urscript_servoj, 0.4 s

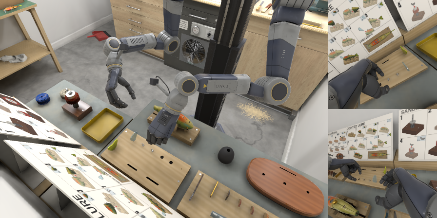R joints 48 9 -26 91 57 -75 -7, 482 -181 986, 0 74 -67, 100 0 0, 38, tips 15 20 124, 21 73 125, 4 73 125, -13 74 121, -28 76 110. L joints 15 39 -67 80 11 -67 56, 548 -3 950, -1 -13 -99, -100 1 1, 17, tips 16 -24 125, 15 -70 125, 7 -43 74, -10 -40 66, -21 -39 59. Torso joints 725. Base. Camera 878 237 1569, -56 -35 -75, -55 84 2
servoj([0.8428, 0.1560, -0.4594, 1.5921, 0.9978, -1.3140, -0.1286]) # right
rq_move(154) # right
set_thumb([0.015, 0.020, 0.124]) # right
set_index([0.021, 0.073, 0.125]) # right
set_middle([0.004, 0.073, 0.125]) # right
set_ring([-0.013, 0.074, 0.121]) # right
set_little([-0.028, 0.076, 0.110]) # right
servoj([0.2660, 0.6838, -1.1674, 1.3882, 0.1898, -1.1767, 0.9769]) # left
rq_move(209) # left
set_thumb([0.016, -0.024, 0.125]) # left
set_index([0.015, -0.070, 0.125]) # left
set_middle([0.007, -0.043, 0.074]) # left
set_ring([-0.010, -0.040, 0.066]) # left
set_little([-0.021, -0.039, 0.059]) # left
set_torso([0.725])
set_base([0.000, 0.000, 0.0000])

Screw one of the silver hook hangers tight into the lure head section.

servoj([0.8436, 0.1549, -0.4590, 1.5934, 0.9984, -1.3154, -0.1292]) # right
rq_move(153) # right
set_ring([-0.012, 0.073, 0.121]) # right
servoj([0.1478, 0.7641, -1.1934, 1.2169, 0.1585, -1.1777, 1.0147]) # left
rq_move(210) # left
set_ring([-0.010, -0.041, 0.066]) # left
